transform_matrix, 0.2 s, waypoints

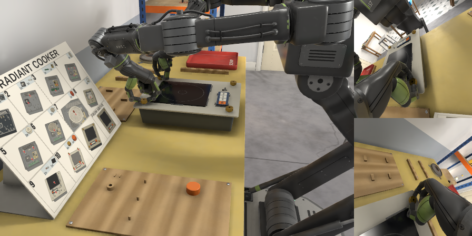R 497 -111 66, 0 -1 -100, 65 -76 1, 7, tips 17 31 106, 18 62 107, 6 45 63, -10 43 56, -22 42 51. L 505 99 67, -1 -1 -100, 94 35 -1, 8, tips 18 -31 106, 18 -62 108, 7 -45 63, -10 -42 56, -22 -42 51. Base. Camera 230 984 506, 16 -87 -47, -98 -18 0
right matrix: 0.761 0.648 0.003 0.497 0.648 -0.761 -0.009 -0.111 -0.004 0.009 -1.000 0.066; gripper: 0.007; thumb: 0.017 0.031 0.106; index: 0.018 0.062 0.107; middle: 0.006 0.045 0.063; ring: -0.010 0.043 0.056; little: -0.022 0.042 0.051
left matrix: -0.346 0.938 -0.006 0.505 0.938 0.346 -0.006 0.099 -0.003 -0.008 -1.000 0.067; gripper: 0.008; thumb: 0.018 -0.031 0.106; index: 0.018 -0.062 0.108; middle: 0.007 -0.045 0.063; ring: -0.010 -0.042 0.056; little: -0.022 -0.042 0.051
base: 0.000 0.000 0.000

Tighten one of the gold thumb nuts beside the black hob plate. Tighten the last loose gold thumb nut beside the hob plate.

right matrix: 0.763 0.646 -0.006 0.498 0.646 -0.763 -0.011 -0.113 -0.012 0.005 -1.000 0.064; gripper: 0.005; thumb: 0.017 0.032 0.105; ring: -0.010 0.043 0.055; little: -0.021 0.042 0.051
left matrix: -0.352 0.936 -0.002 0.505 0.936 0.352 -0.004 0.100 -0.003 -0.004 -1.000 0.067; gripper: 0.005; thumb: 0.018 -0.032 0.106; index: 0.018 -0.061 0.107; little: -0.021 -0.041 0.051
